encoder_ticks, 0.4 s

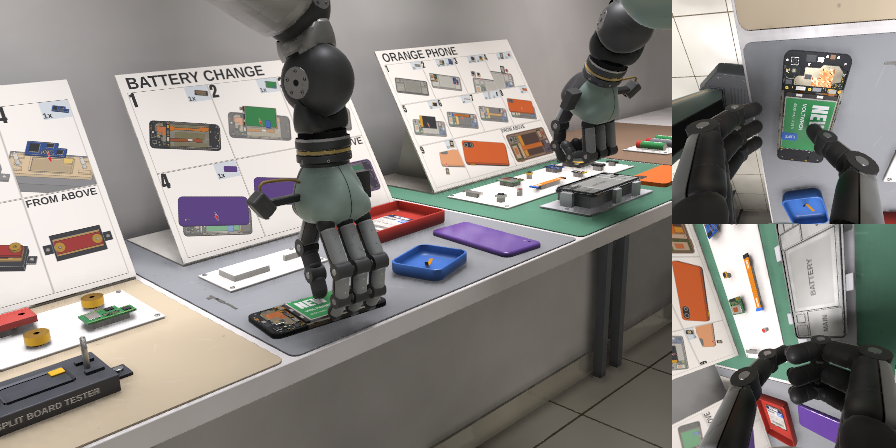R joints 76 63 -97 123 -60 -43 -40, 517 -290 93, 50 -6 -86, -87 -1 -50, 0, tips 0 0 145, 23 11 108, 0 11 108, -23 11 108. L joints 82 55 -111 124 -70 -16 -21, 357 254 31, -6 1 -100, 100 3 -6, 51, tips 0 36 145, 23 -33 146, 0 -33 147, -23 -33 146. Torso joints 792. Camera -276 615 318, 83 -48 -27, -51 -86 -6
2913,2764,942,3445,1365,1562,1594,0,0,0,145,23,11,108,0,11,108,-23,11,108,2979,2670,784,3458,1247,1861,1807,51,0,36,145,23,-33,146,0,-33,147,-23,-33,146,792

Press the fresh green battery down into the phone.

2913,2762,942,3442,1365,1563,1594,0,0,0,145,23,11,108,0,12,108,-23,11,108,2975,2667,758,3450,1271,1855,1796,50,0,35,145,23,-33,146,0,-32,147,-23,-33,146,792
